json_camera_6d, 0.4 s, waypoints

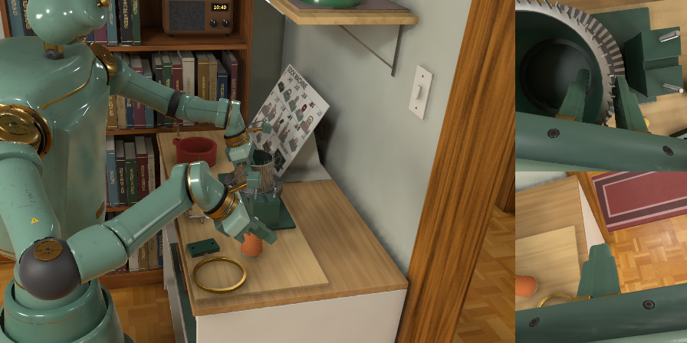R 24 132 1110, 69 53 50, 23 49 -84, 0. L -9 22 1555, 34 84 42, -11 48 -87, 28. Base. Camera 882, 6 -88 -48
{"right": {"position": [0.024, 0.132, 1.110], "rotation": [0.689, -0.693, -0.215, 0.233, 0.492, -0.839], "gripper": 0.000}, "left": {"position": [-0.009, 0.022, 1.555], "rotation": [0.935, -0.246, -0.256, -0.113, 0.477, -0.871], "gripper": 0.028}, "base": [0.000, 0.000, 0.000]}

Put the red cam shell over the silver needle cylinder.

{"right": {"position": [0.001, 0.060, 1.251], "rotation": [0.770, -0.536, -0.347, -0.053, 0.488, -0.871], "gripper": 0.000}, "left": {"position": [0.006, -0.046, 1.499], "rotation": [0.914, -0.271, -0.302, -0.145, 0.476, -0.867], "gripper": 0.028}, "base": [0.000, 0.000, 0.000]}
